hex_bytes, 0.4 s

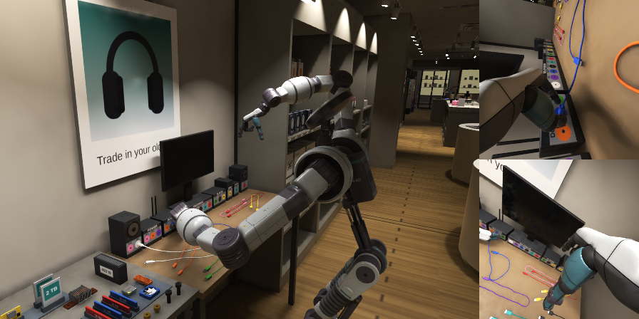R 67 326 1907, 0 100 0, -86 0 51, 85, tips 21 -14 152, 22 129 153, 8 55 93. L -340 777 1681, -62 65 45, -50 12 -86, 16, tips 21 -32 153, 23 -84 154, 9 -54 91. Base. Camera 835, 0 24 97, 100 -1 0

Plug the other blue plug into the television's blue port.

80080080080080080047980080080080080080080080080079677C67C6B18006E2DCC800800800800800800801803810800800800
